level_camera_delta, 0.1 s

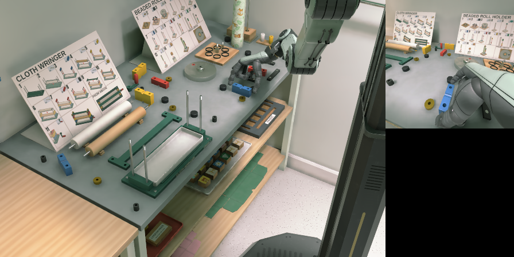R 206 1081 1672, -29 85 -43, -83 1 56, 65, tips 20 -1 148, 20 114 150, 8 52 90, -13 48 80. Base. Camera 1119, 0 62 79, 100 0 0

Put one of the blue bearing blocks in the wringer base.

R500506500500500500499i500500500m500500499r499500500 B500500500
